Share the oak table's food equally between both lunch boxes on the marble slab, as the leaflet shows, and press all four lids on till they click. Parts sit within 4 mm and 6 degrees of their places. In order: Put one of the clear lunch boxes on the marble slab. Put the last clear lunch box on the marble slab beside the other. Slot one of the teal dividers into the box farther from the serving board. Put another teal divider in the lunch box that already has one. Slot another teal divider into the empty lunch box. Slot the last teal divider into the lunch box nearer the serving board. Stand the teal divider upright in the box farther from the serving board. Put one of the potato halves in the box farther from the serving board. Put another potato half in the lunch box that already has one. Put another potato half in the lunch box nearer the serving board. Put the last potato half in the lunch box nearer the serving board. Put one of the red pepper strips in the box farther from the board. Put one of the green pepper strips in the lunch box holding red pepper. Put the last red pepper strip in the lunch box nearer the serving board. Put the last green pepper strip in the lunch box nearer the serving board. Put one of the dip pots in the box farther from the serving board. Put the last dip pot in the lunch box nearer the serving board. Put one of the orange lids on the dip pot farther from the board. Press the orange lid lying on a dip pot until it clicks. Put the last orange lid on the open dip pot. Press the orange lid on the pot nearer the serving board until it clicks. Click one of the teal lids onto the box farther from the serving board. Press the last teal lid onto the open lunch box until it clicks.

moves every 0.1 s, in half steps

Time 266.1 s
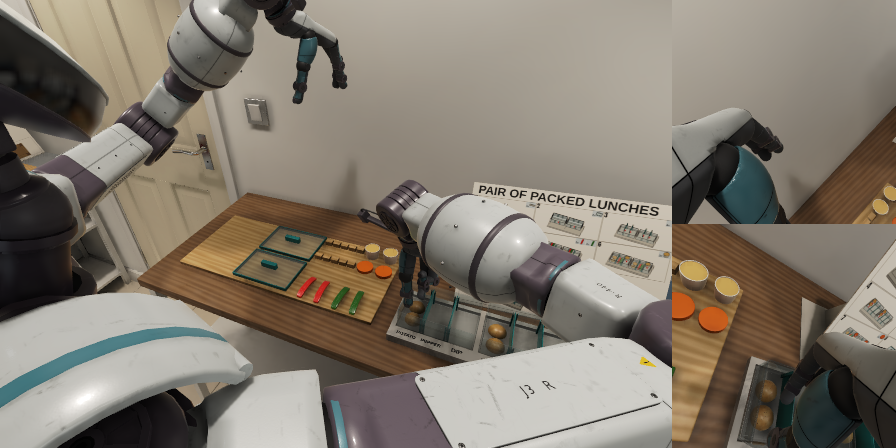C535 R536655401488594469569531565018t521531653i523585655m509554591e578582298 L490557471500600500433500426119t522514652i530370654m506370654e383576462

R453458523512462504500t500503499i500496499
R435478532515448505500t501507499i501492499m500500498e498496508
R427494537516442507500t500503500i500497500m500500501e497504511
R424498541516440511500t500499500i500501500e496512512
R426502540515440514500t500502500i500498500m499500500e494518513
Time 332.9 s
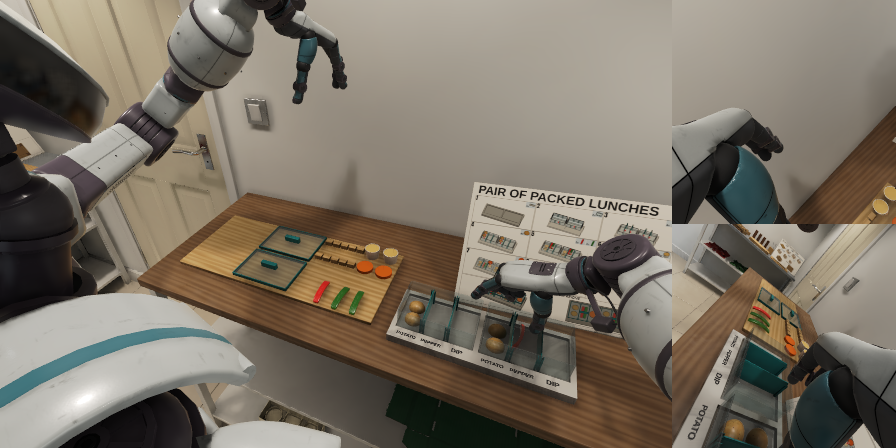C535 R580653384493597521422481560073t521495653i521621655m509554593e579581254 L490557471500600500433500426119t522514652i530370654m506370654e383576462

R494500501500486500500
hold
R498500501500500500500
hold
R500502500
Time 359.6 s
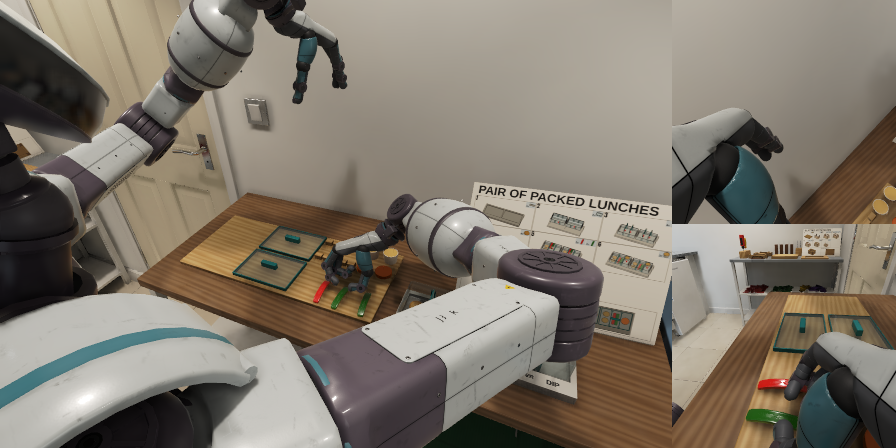C535 R495670423472585455416501555014t524532634i526581635m509554593e562592333 L490557471500600500433500426119t522514652i530370654m506370654e383576462

Rt500503500
Rt500500499i500499500m500500499
R500502500t500500499i500500501
R500514500i500499500
R500526500t500502499i500498499m500500498
R500534500t500500501i500500499m500500501e493514504
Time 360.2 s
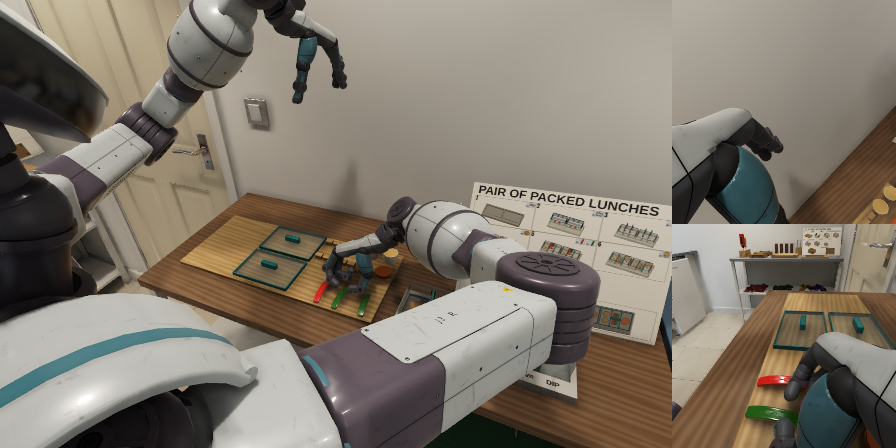C535 R495673423472585455416501555012t524534632i526579635m509554592e561594333 L489557471500600500433500426119t522514652i530370654m506370654e383576462

R500530500t500500501m500500501e494510506
R500518500t500501501i500501501
hold
hold
Rt499503500i500497500
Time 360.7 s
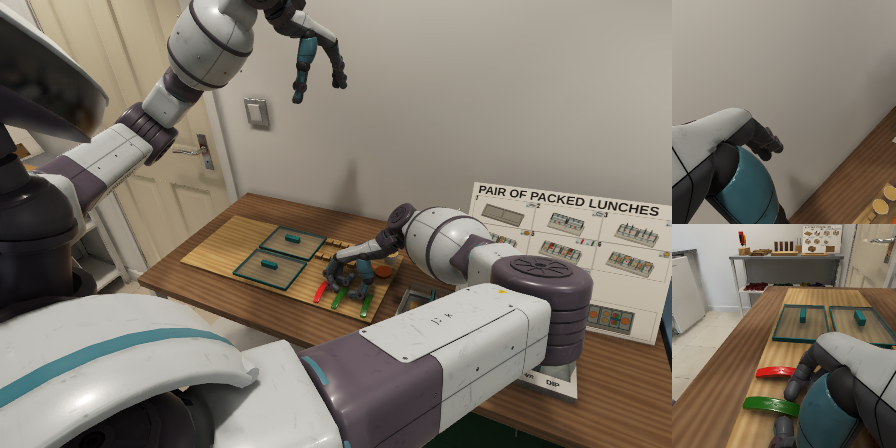C535 R495677423472585455416501555011t525536633i526580635m509554593e560596334 L489557471500600500433500426119t522514652i530370654m506370654e383576462

Rt499505500i500495500
hold
Ri500495500
Rt499502500i500495500
Rt499502500i500495500
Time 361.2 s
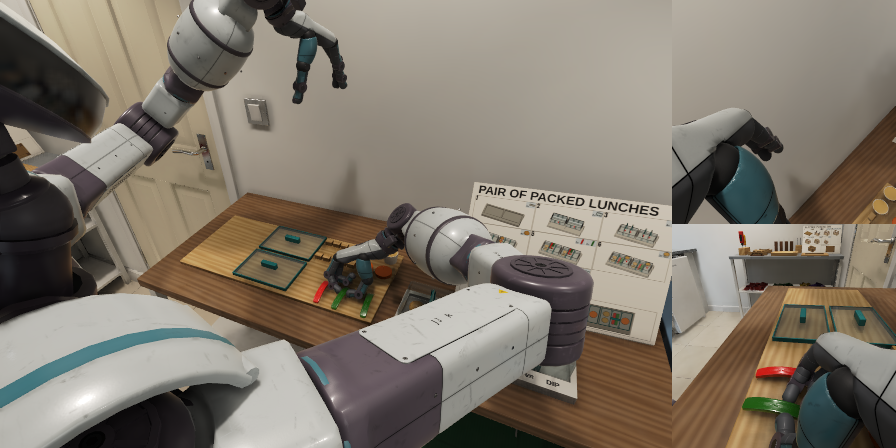C535 R495677423472585455416501555004t525540633i527574636m509554593e560596334 L489557471500600500433500426119t522514652i530370654m506370654e383576462

Rt499499500i500499499
Rt500500499i501499498m500500497
Rm500499496
Rt500503499i501496499
R500502500m500500496
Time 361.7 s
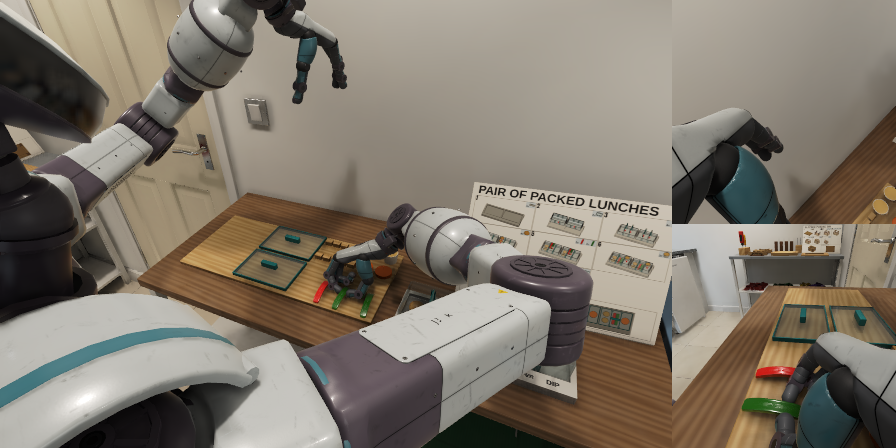C535 R495677423472585455416501555003t525539632i527573635m509553589e560596334 L489557471500600500433500426119t522514652i530370654m506370654e383576462

Rt500502500i500498500m500500496
Ri500498499
R500494500m500501497
R500480500t500503500
R500468500
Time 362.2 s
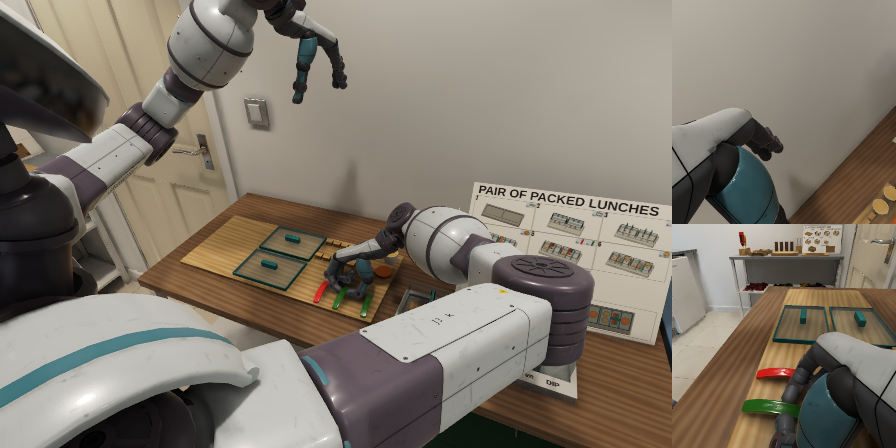C535 R495676423472585455416501555003t525540633i527572635m509555584e561595334 L490557471500600500433500426119t522514652i530370654m506370654e383576462

R500462500t500502499
R500470500
Rt500502499m500500501
hold
hold
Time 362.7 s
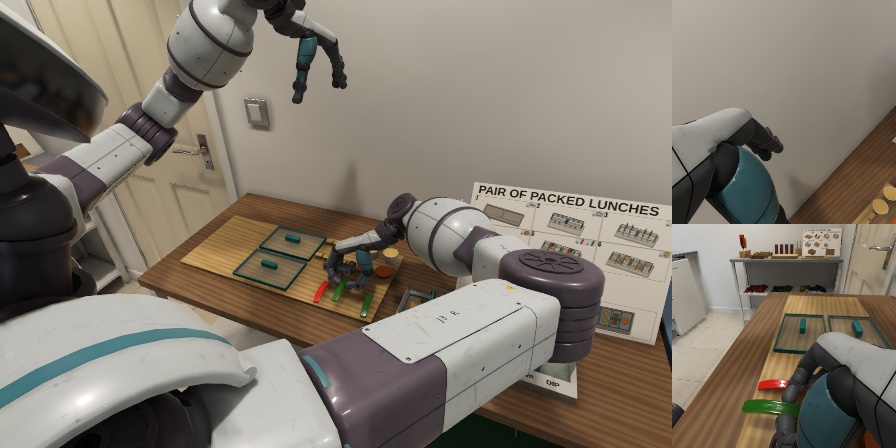C535 R495670423472585455416501555003t525540633i527572635m509555585e562592333 L489557471500600500433500426119t522514652i530370654m506370654e383576462

R500500500
R501482497e504482500
R502448496e512464493
R515422491505500497500e523450477
R533414480510500494500e533444454
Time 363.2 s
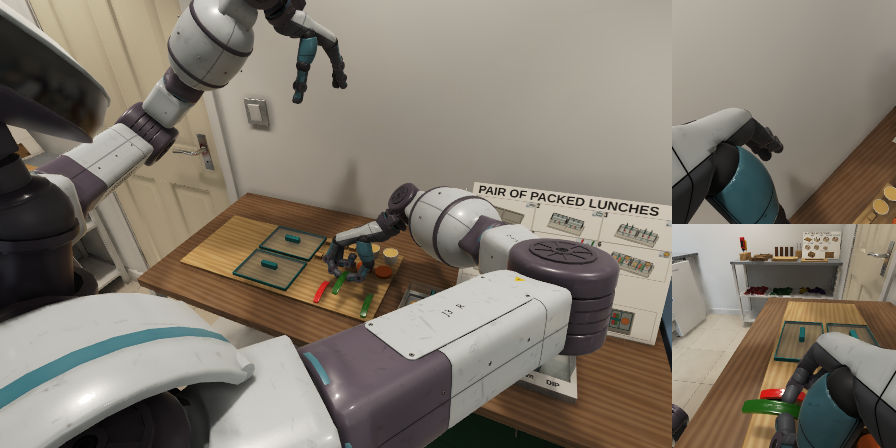C535 R496661423473586456416501555003t525540633i527572635m509555585e564586331 L489557471500600500433500426119t522514652i530370654m506370654e383576462

R557424466516500492500e542446433
R575444455522500489500e545454412
R585466447525502487500e544466399
R589478447527502486500e540474392
R591488446526500485500e535482391
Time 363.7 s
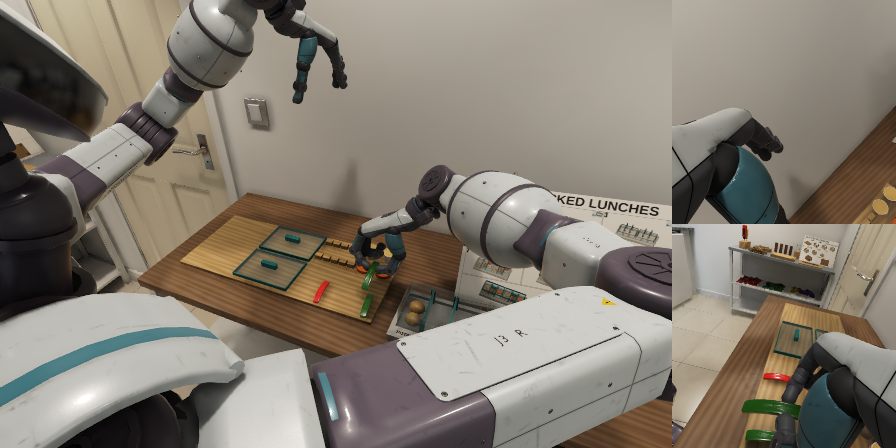C535 R516648412482595475417499556003t525540633i527572635m509555585e576575307 L490557471500600500433500426119t522514652i530370654m506370654e383576462

R593492444526500485500e527488390
R591490446526500485500e522492389
R593490444527500484500e517494388
R590496444527500484500e510500389
R593492445528500485500e504500390
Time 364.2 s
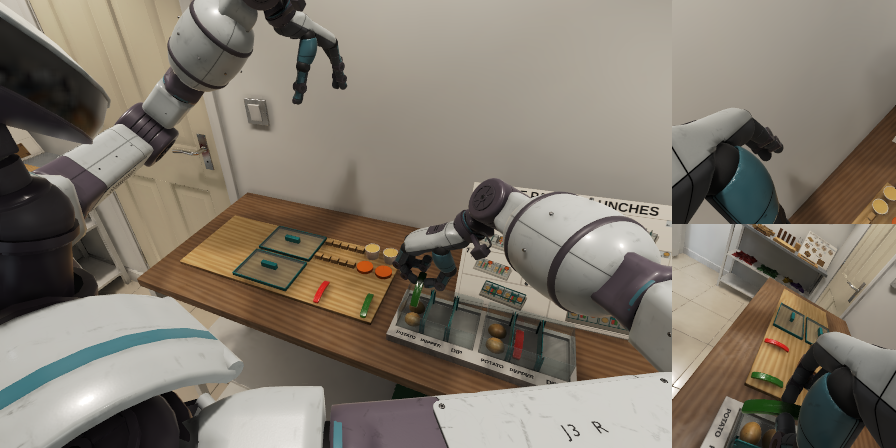C535 R541646398497600500417497555003t525540633i527572635m509555585e581573278 L489558471500600500433500426119t522514652i530370654m506370654e383576462

R591490446527498486500e499500389
R590496444526500485500e494506396
R591494446527500484500e489506397
R593492444527500484500e485508402
R591494446527498484500e481508406
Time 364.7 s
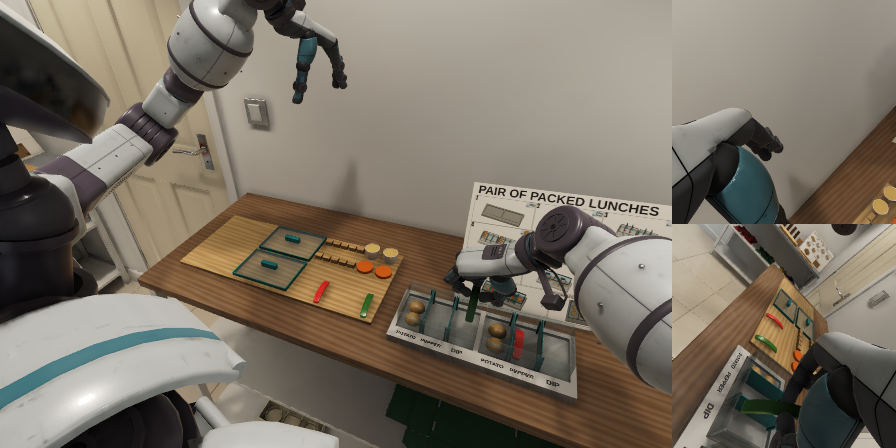C535 R566644385510596526416495554003t525540633i527572635m509555585e579574250 L489557471500600500433500426119t522514652i530370654m506370654e383576462

R591494446527498484500e478508413
R589500447526500485500e478508420
R586512449526500485500e477510427
R570526461521500488500
R544540476512500493500
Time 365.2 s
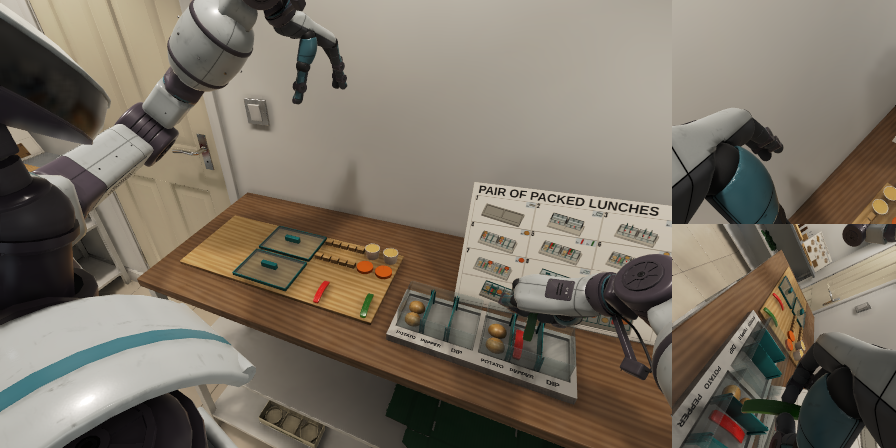C535 R589645373522586547415494551003t525540633i527572635m509555585e574577230 L490557471500600500433500426119t522514652i530370654m506370654e384576463

R519544489505500497500
R505526497
hold
hold
hold
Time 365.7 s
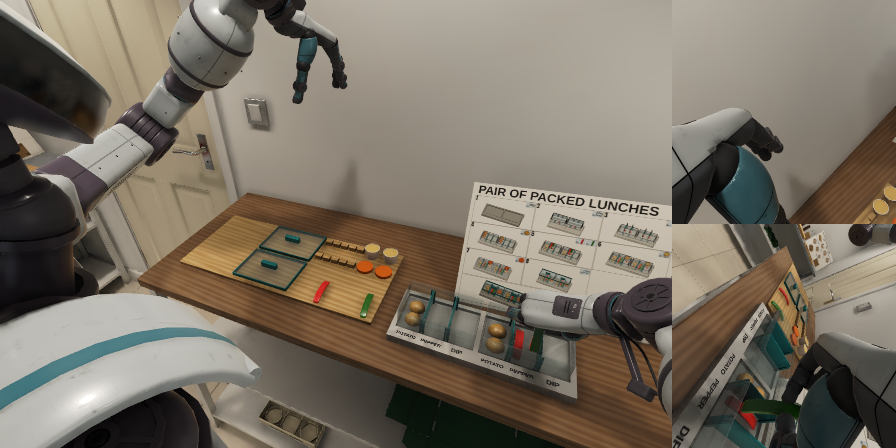C535 R591651371523584549414494551003t525540633i527572635m509555585e573579230 L489557471500600500433500426119t522514652i530370654m506370654e384576463

R500500500
R501504502
R501520502502500499500
R500540500501500497500
R499548498501500497500
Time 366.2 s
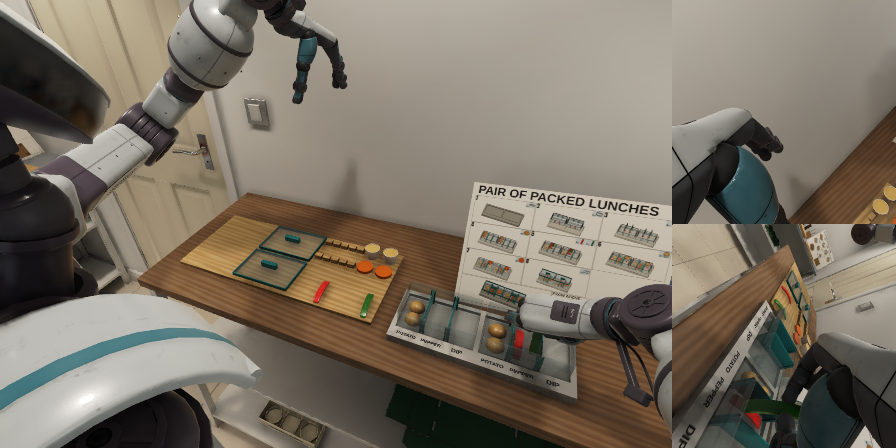C535 R591655371524584549414494551003t525540633i527572635m509555585e573581230 L489557471500600500433500426119t522514652i530370654m506370654e383576462

R500546500502500496500
R500534500
R500524500t501502500i500498500
R500510500t500501500i500499500
Rt500499500i500501500
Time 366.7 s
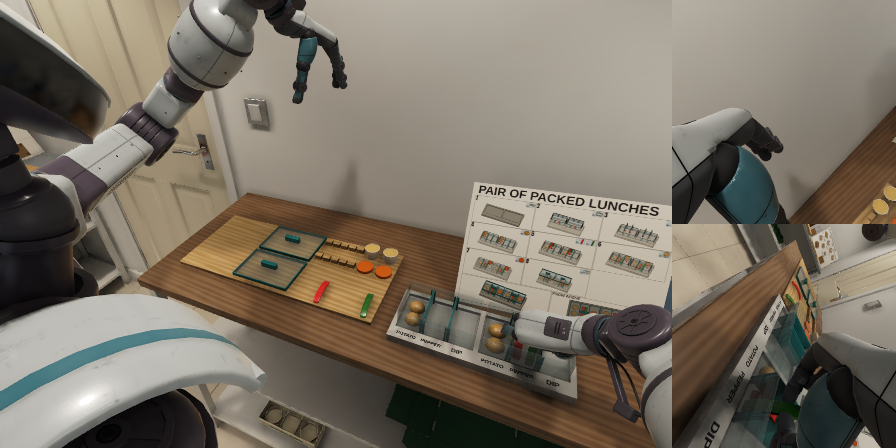C535 R592663372525583550414495551003t525540633i527573636m509555585e573584231 L490557471500600500433500426119t522514652i530370654m506370654e383576462

hold
R500500500i500501499
Rt500499500i500501500
Rt500496500i500503500
Rt500495500i499504500
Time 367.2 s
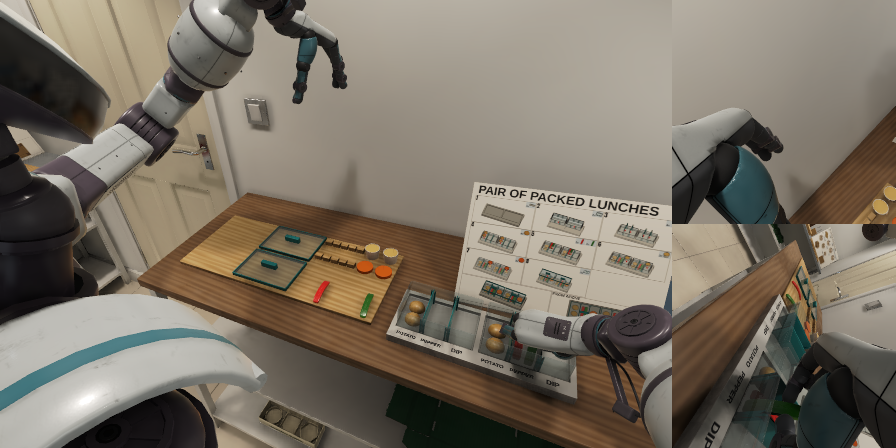C535 R592663372525583550414495551006t524538633i527575636m509555585e573584231 L490557471500600500433500426119t522514652i530370654m506370654e383576462

Rt500497500i499505500m500500502
Rt499500500m500500504
R500498500t500502500m500500505
R500486500m500500505e501490502
R500472500e501482497
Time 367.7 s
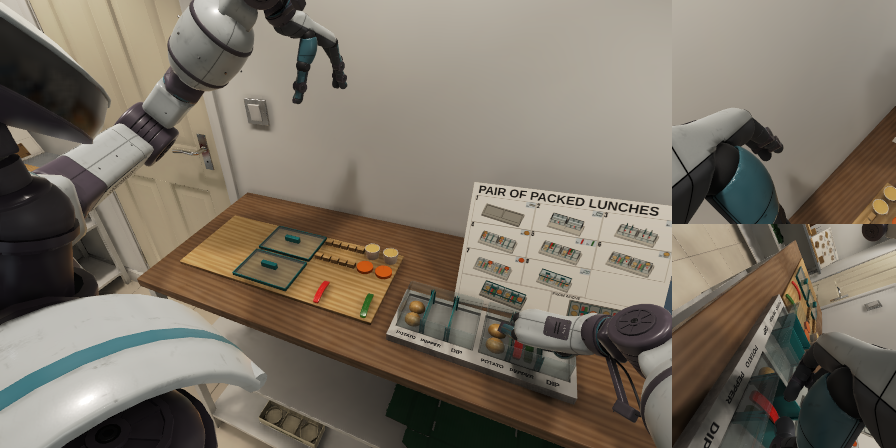C535 R591662372525583550414495551010t524536633i526579636m509555590e573583231 L490557471500600500433500426119t522514652i530370654m506370654e383576462

R500462500m500500502
R499468498m500500501
R501478502
Rm500500501
hold
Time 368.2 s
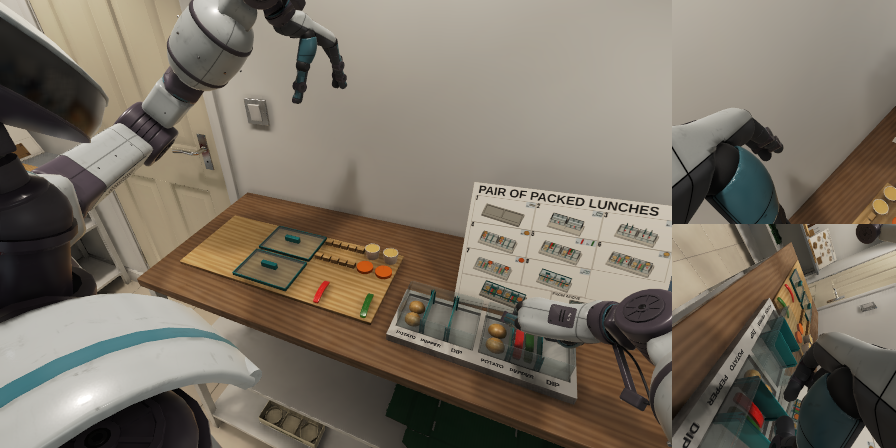C535 R592655372525583550414495551010t524536633i526580636m509554592e573580230 L489557471500600500433500426119t522514652i530370654m506370654e383576462

hold
R480480510495500503500
R458462523488498507500
R431466541483498510500
R414486551477498512500e522488568
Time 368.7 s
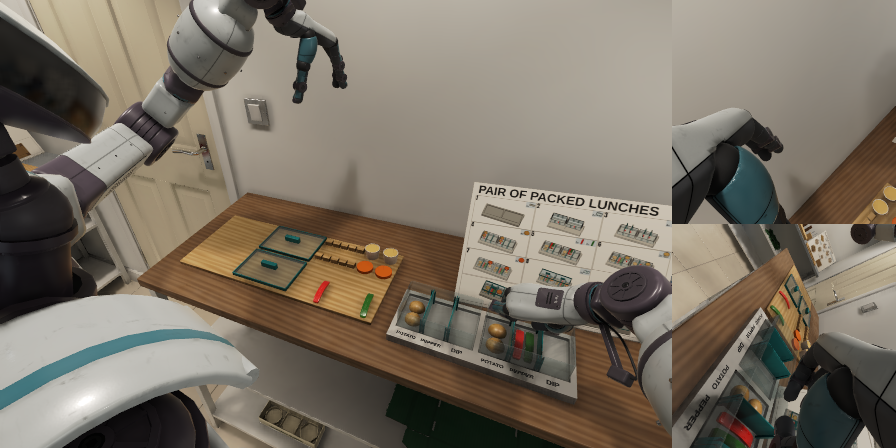C535 R583650376521587544414495551010t524536633i526580636m509554593e575579234 L489557470500600500433500426119t522514652i530370654m506370654e383576462

R404496558473498514500e524484579
R407496558473498514500e523486589
R406498557473498516500e520490595
R405498555474498515500e516490600
R405496555473496514500e512490605
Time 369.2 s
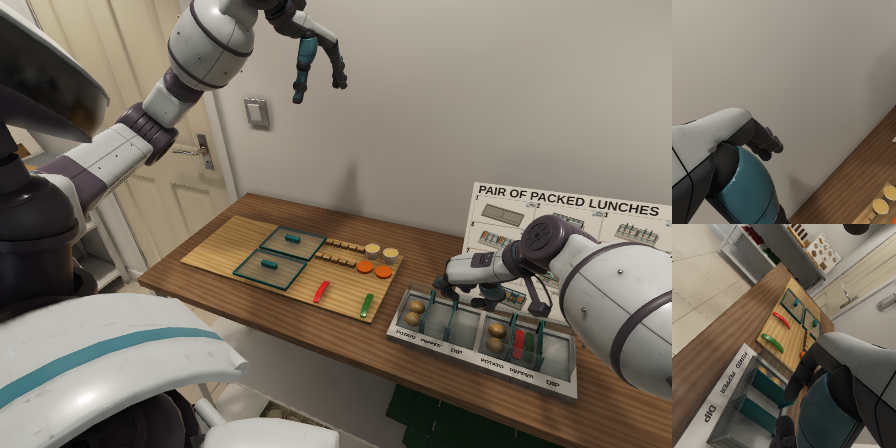C535 R558650390509597522414496551010t524536633i526580636m509554593e580575258 L490557471500600500433500426119t522514652i530370654m506370654e383576462

R403498556473496514500e507494610
R404500558473498514500e502494613
R407500558473498514500e496496614
R407498558473496514500e490498616
R403502556473496514500e484500617
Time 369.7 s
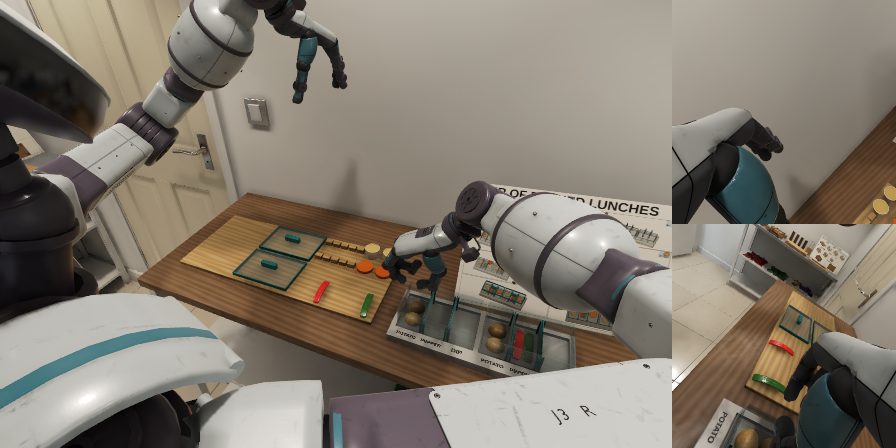C535 R532650404496600497413498549010t524536633i526580636m509554593e580574288 L490557471500600500433500426119t522514652i530370654m506370654e384576462

R403502556475498513500e477504617
R404500558475498513500e470506614
R406500557473496514500e464510615
R405504555473496514500e457514615
R406506557474496511500e450520611
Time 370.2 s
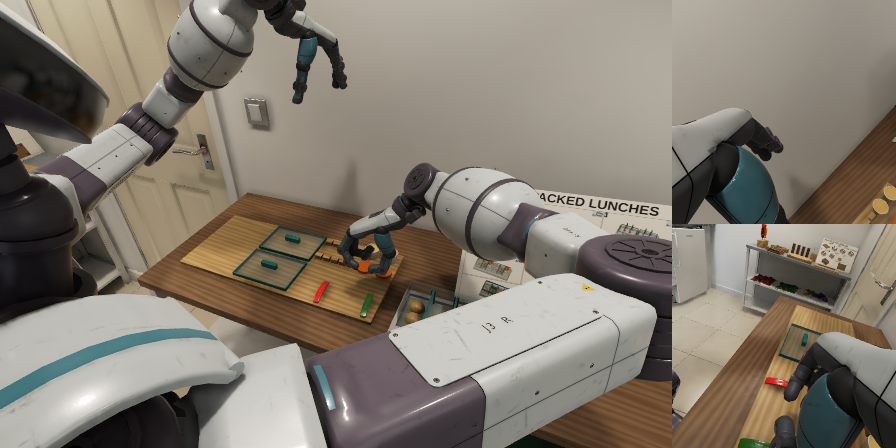C535 R506650417485595472411500546010t524536633i526580636m509554593e572576319 L489558471500600500433500426119t522514652i530370654m506370654e383576462

R406508557474498511500e444522608
R411528551477498512500e442534598
R423544544480498510500e443542583
R447560532485498507500e451548562
R466568518490498503500e461548540
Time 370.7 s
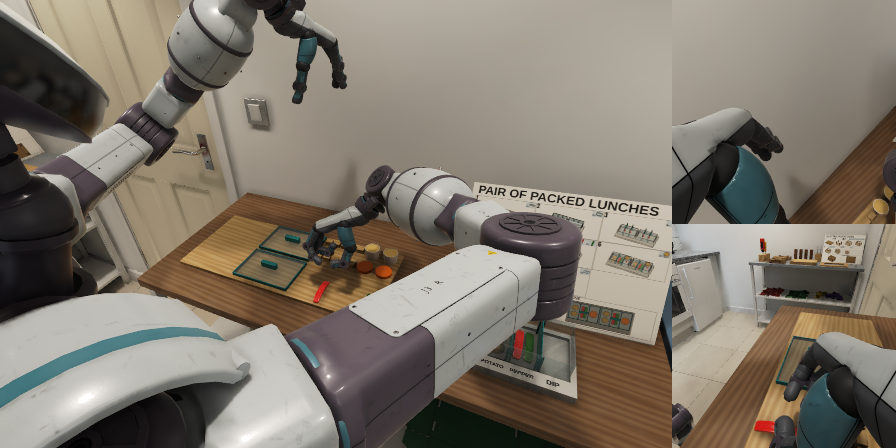C535 R484658429478586453410501544010t524537633i526580636m509554593e557585343 L489557471500600500433500426119t522514652i530370654m506370654e383576462

R485572509497500502500e475544520
R495562503e485534509
R500540500
R500512500
hold
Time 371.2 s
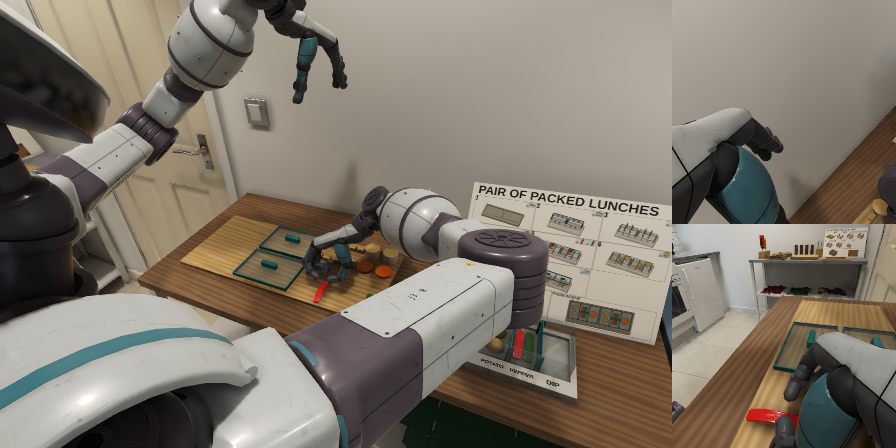C535 R482670430477585452410501544010t524537633i526580636m509554593e553593346 L490557471500600500433500426119t522514652i530370654m506370654e383576462

hold
R500514500
R500528500
R500536500
R501530502
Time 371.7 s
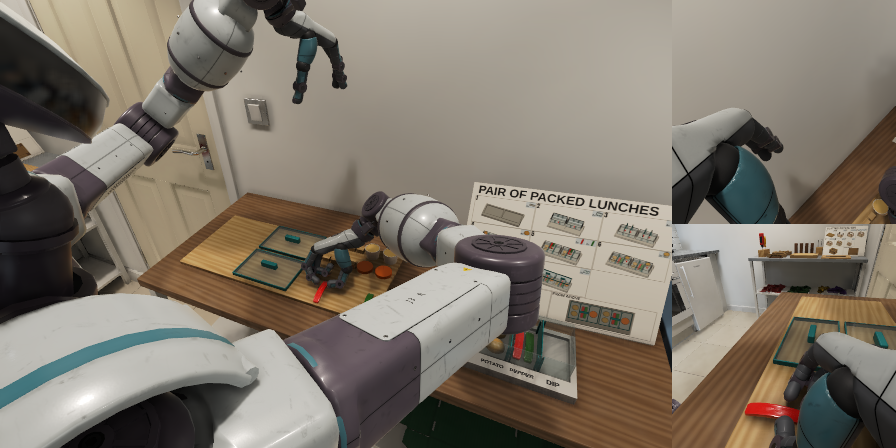C535 R482675430477585452410501544010t524537633i526580636m509554593e552596346 L490557471500600500433500426119t522514652i530370654m506370654e383576462

R500518500
hold
Ri500501500
Rt499501501i500498500
Rt500504501i501495500
